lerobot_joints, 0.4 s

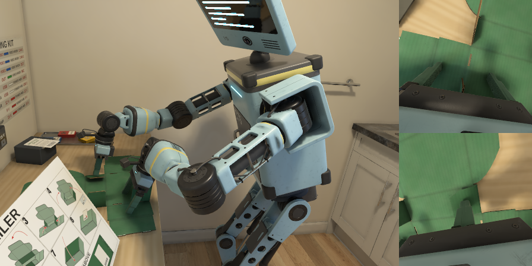R joints 77 -7 -38 43 30 -80 16, 649 -18 31, 21 17 -96, 25 -96 -11, 0. L joints 79 33 -84 106 35 -85 89, 508 145 18, 45 11 -89, 25 -97 0, 106. Torso joints 464. Base. Camera 398 982 599, -13 -93 -36, -99 10 9
{"right_j1.pos": 76.9, "right_j2.pos": -6.6, "right_j3.pos": -37.6, "right_j4.pos": 43.2, "right_j5.pos": 30.4, "right_j6.pos": -80.3, "right_j7.pos": 16.0, "right_grip.pos": 0, "left_j1.pos": 78.9, "left_j2.pos": 32.6, "left_j3.pos": -84.4, "left_j4.pos": 105.6, "left_j5.pos": 35.3, "left_j6.pos": -85.3, "left_j7.pos": 89.2, "left_grip.pos": 96, "t1.pos": 463.7, "forward.pos": 0.0, "left.pos": 0.0, "turn_left.pos": 0.0}

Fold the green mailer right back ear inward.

{"right_j1.pos": 78.1, "right_j2.pos": -6.3, "right_j3.pos": -38.7, "right_j4.pos": 51.0, "right_j5.pos": 27.9, "right_j6.pos": -88.2, "right_j7.pos": 20.7, "right_grip.pos": 25, "left_j1.pos": 77.6, "left_j2.pos": 32.5, "left_j3.pos": -85.6, "left_j4.pos": 104.6, "left_j5.pos": 32.7, "left_j6.pos": -83.1, "left_j7.pos": 89.9, "left_grip.pos": 96, "t1.pos": 462.6, "forward.pos": 0.0, "left.pos": 0.0, "turn_left.pos": 0.0}
